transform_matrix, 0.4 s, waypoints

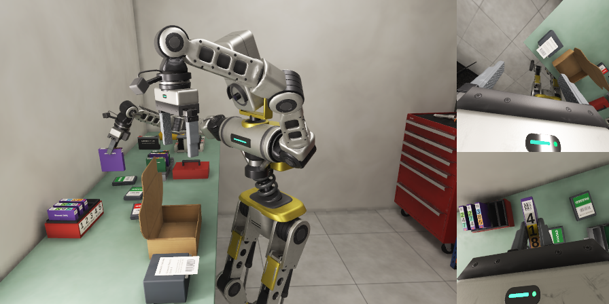R 449 -503 245, 40 -30 -87, -61 -79 -1, 21. L 490 276 452, 0 0 -100, 0 -100 0, 110. Base. Camera 770 860 635, -55 -78 -30, -81 58 -3
right matrix: 0.689 -0.607 0.395 0.449 -0.531 -0.794 -0.296 -0.503 0.493 -0.006 -0.870 0.245; gripper: 0.021
left matrix: 1.000 0.000 0.003 0.490 0.000 -1.000 0.003 0.276 0.003 -0.003 -1.000 0.452; gripper: 0.110
base: 0.000 0.000 0.000

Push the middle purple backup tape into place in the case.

right matrix: 0.677 -0.626 0.387 0.577 -0.544 -0.780 -0.310 -0.434 0.496 -0.001 -0.869 0.245; gripper: 0.012
left matrix: 1.000 0.000 0.002 0.490 0.000 -1.000 0.002 0.277 0.002 -0.002 -1.000 0.452
